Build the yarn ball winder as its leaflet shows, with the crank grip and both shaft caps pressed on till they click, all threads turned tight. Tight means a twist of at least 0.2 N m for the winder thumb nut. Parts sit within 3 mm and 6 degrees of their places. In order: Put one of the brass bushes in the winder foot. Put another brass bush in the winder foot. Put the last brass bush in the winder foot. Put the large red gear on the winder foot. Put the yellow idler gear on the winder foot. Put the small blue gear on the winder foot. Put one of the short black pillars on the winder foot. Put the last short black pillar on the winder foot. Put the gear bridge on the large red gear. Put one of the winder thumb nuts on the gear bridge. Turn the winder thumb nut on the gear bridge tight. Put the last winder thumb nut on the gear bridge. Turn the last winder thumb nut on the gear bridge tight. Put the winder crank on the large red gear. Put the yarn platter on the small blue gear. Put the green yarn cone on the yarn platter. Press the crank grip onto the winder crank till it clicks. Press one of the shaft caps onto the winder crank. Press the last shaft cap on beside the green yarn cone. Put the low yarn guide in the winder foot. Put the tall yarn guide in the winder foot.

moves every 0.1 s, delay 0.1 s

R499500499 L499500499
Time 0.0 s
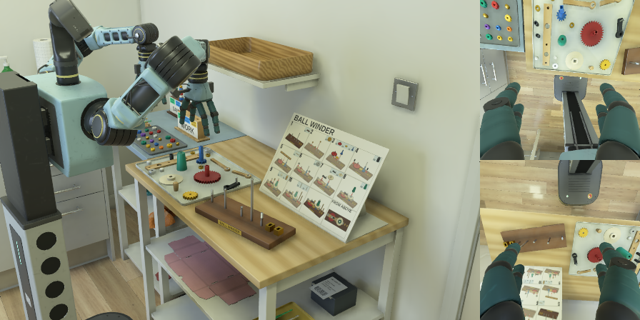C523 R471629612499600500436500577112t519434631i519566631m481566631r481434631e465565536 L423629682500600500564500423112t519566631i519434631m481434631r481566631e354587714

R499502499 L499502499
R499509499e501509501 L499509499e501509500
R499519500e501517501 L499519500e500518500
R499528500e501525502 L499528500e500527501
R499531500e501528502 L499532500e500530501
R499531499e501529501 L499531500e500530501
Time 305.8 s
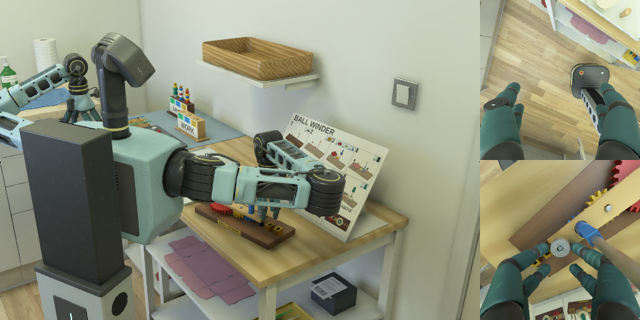C523 R524688584501600500486500599030t519477631i519523631m481523631r481477631e551635513 L376645635500600500588500453112t519566631i519434631m481434631r481566631e317622599

R500499499500503500500t500505500i500495500m500495500r500505500
R500499498500509500500
R499499495500527501500t500505500i500495500m500495500r500505500
R499500491500547501500t500505498i500491497m500492497r500507497
R497500489501562501500t500516494i500475489m500477490r500522490
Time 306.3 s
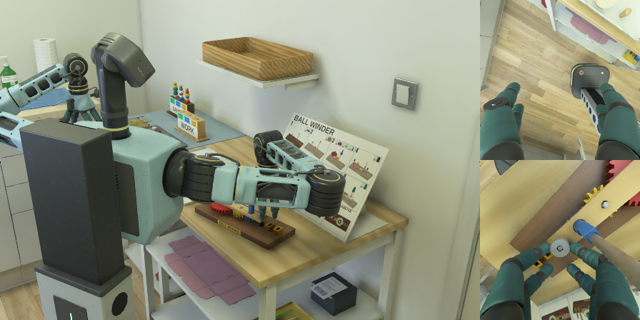C523 R524688584501600500500500600025t519480631i519521632m481518631r481482631e551635513 L376645635500600500588500453112t519566631i519434631m481434631r481566631e317622599

R496500488501570500500t500524488i500463479m500467480r500532481
R494500489501573500500t500522490i500466481m500475485r500525486
R492499490500574500500t500521491i500467483m500483490r500518490
R490499492500575501500t500519492i500469485m500485492r500515492e500498498
R489499494500575501500t500518493i500470486m500486493r500514493e500498501
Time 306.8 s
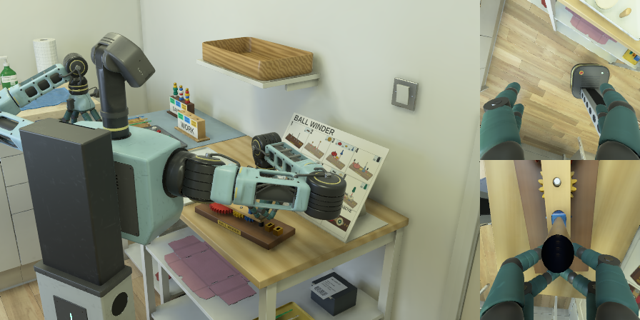C523 R522688580500600500578500562020t519482630i519519631m481505626r481495626e551636510 L376644635500600500588500453112t519566631i519434631m481434631r481566631e317622599

R489499496501575501500t500517494i500472487m500487493r500513494
R489499498501572500500t500516494i500473488m500488494r500512494
R491499499500553500500i500474489m500489495r500511495
R495499499500532500500t500515495i500476490m500491496r500509496
Rt500514495i500477491m500492496r500508496
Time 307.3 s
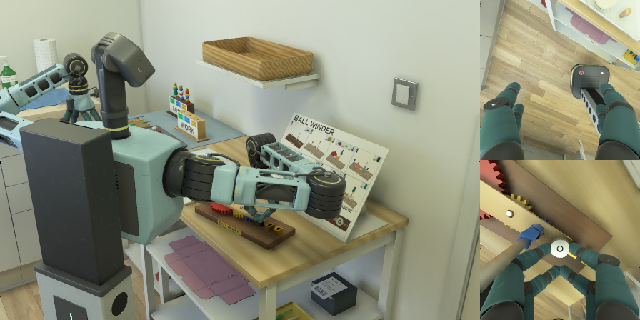C523 R518688579500600499598500479021t518482630i519519631m481506627r481494627e551636511 L376645635500600500588500453112t519566631i519434631m481434631r481566631e317622599

Rt500509497i500484494m500498499r500501499
Rt500506498i500490497m500504501r500496501
Rt500506499m500503501r500497501
Rt500505499i500491498m500501501r500499501
Rt500502499i500497499m500499500r500501500
R500500499500495500500t500499500i500501500
R504500498500477500500t500497500i500503500m500502500r500498500
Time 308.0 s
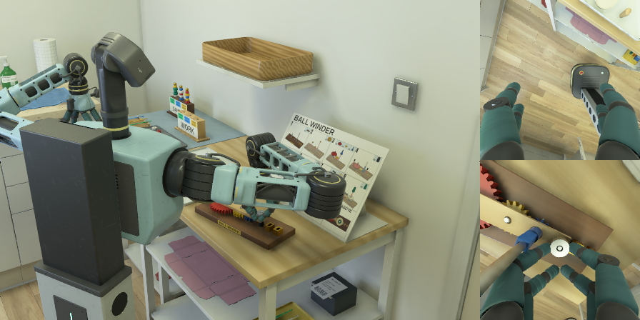C523 R518688579500600499596500472024t518480631i519520631m481508628r481492628e551636511 L376645635500600500588500453112t519566631i519434631m481434631r481566631e317622599

R507500499500455500500t500497500i500504500m500503500r500496500
R510500500500438500500
R511499501500429500500i500501500m500508501r500493501
R511499503500426500500t500501500m500510502r500492502
R510499505500424500500t500501500m500510502r500491502
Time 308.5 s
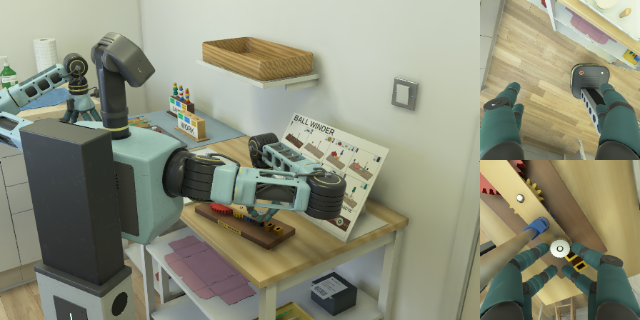C523 R520688579500600499597500524030t518477631i519524632m481511628r481488628e551636510 L376644635500600500588500453112t519566631i519434631m481434631r481566631e317622599

R508500507500424499500m500507502r500493502e500498507
R507500509500424499500t500499500m500505501e500498509
R505500510500424499500m500503501r500497501e500498511
R503499510500427500500
R501499508500446500500
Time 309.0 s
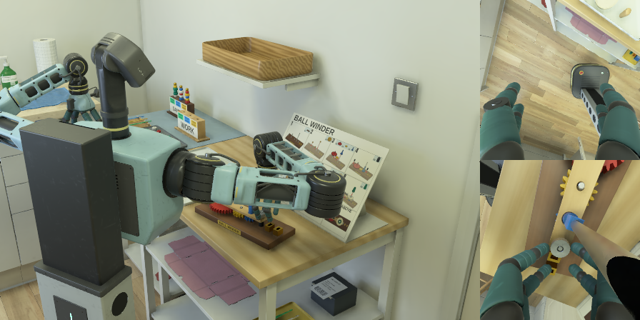C523 R523688582500600500533500594030t518477631i519523632m481522631r481478631e551635511 L376644635500600500588500453112t519566631i519434631m481434631r481566631e317622599

R500499505500467500500
hold
hold
R500500499
hold
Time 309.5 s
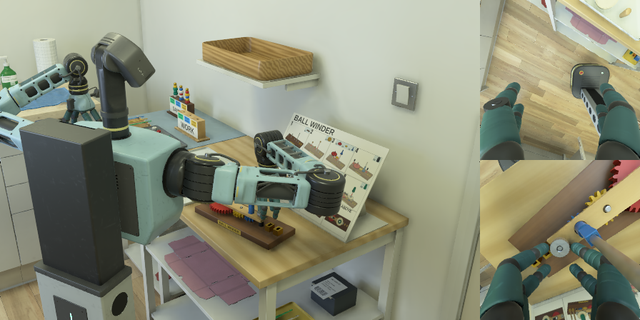C523 R524688584500600500486500599030t518477631i519523632m481523631r481478631e551635514 L376645635500600500588500453112t519566631i519434631m481434631r481566631e317622599

hold
R500500498500503500500t500505500i500494499m500495500r500504500
R500500497500509500500
R499500494500527500500t500505500i500494500m500495500r500504500
R499499491500547500500t500505499i500491498m500493498r500507498
R497499489500562500500t500516493i500474488m500477489r500523489
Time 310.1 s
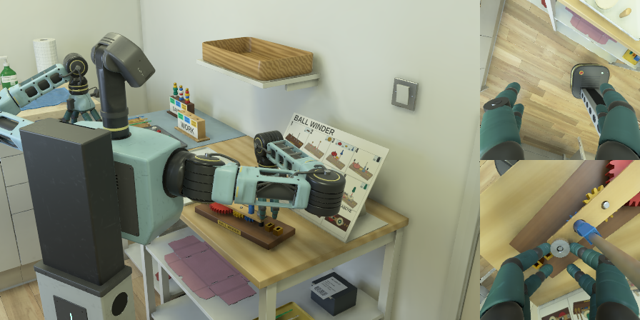C523 R524688584500600500500500600024t518480631i519521632m481518631r481481631e551635513 L376645635500600500588500453112t519566631i519434631m481434631r481566631e317622599

R496500489501570500500t500525487i500461477m500465479r500535479
R494500489501573500500t500522489i500465480m500474484r500526485
R492499490501574500500t500518492i500469484m500485492r500515492
R490499492500575501500t500517493i500471486m500488493r500512494
R489499494500575501500t500515494i500472487m500489494r500511495e500498501
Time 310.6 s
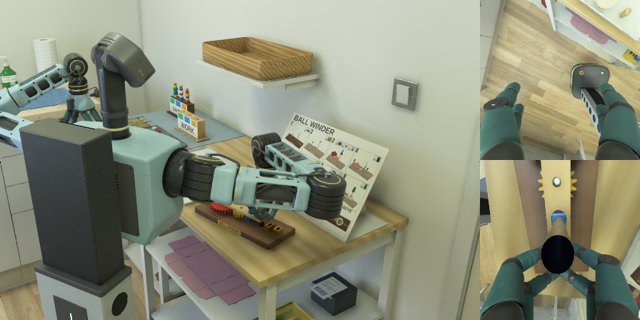C523 R522688580501600500578500562020t518482630i519519631m481505626r481494626e551636510 L376644635500600500588500453112t519566631i519434631m481434631r481566631e317622599

R489499496500575501500i500474487m500490494r500510495
R489499498501571500500t501514494i500474488m500490495
R491499499501553500500i500475488m500491495r500509495
R495499499501532500500r500510495
Rt500516494i500474487m500489494
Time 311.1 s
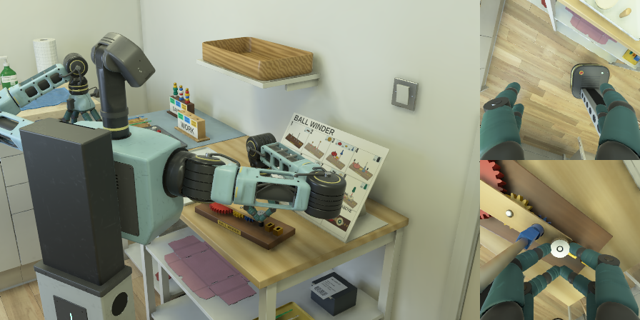C523 R518688579500600499598500479021t519482630i519519631m481505626r481494626e551636511 L376645635500600500588500453112t519566631i519434631m481434631r481566631e317622599

R499499499i500473487r500511494
hold
R500499499500501500500
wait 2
R500499499500499500500t500513495i500479491m500491495r500509495
R500499499500495500500t500504499i500493498m500497499r500503499
